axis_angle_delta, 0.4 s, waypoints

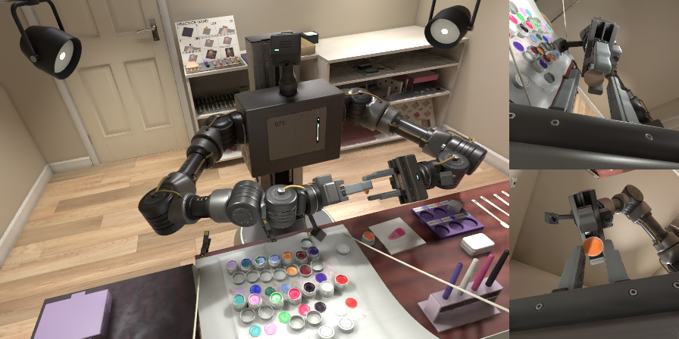R 530 6 156, -4 100 -5, -71 -6 -70, 26. L 534 27 151, -3 -100 0, -71 2 71, 37. Base. Camera 1029 -355 623, -81 17 -57, 26 96 -8

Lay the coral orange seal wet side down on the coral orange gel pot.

right position: 0.0 0.0 0.0; gripper: 2.3
left position: 0.0 -0.3 0.0; rotation: -0.36 -0.01 0.93 0.1; gripper: 2.3
base: 0.0 0.0 0.0
